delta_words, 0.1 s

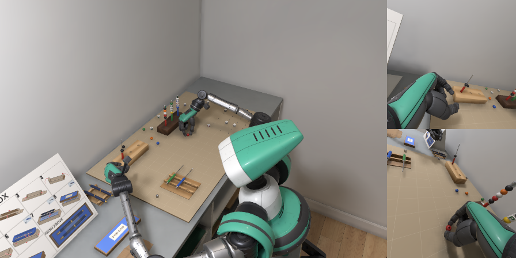R -24 1069 1441, 7 98 -19, -95 0 -32, 6, tips 15 31 125, 16 59 126, 6 44 74, -10 40 66, -22 39 60. L -293 965 1067, 27 50 82, 93 9 -36, 11, tips 15 -28 125, 15 -66 125, 6 -43 74, -10 -41 66, -22 -39 60. Base. Camera 1092, 0 58 81, 100 -1 0

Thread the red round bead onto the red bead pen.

R left 1 up 4 near 1 tipaway 0 close 6t500506500i500495500m500500499r500500500l500500500 L right 0 open 1t500500500i500500500m500500499l501500499 B500500500
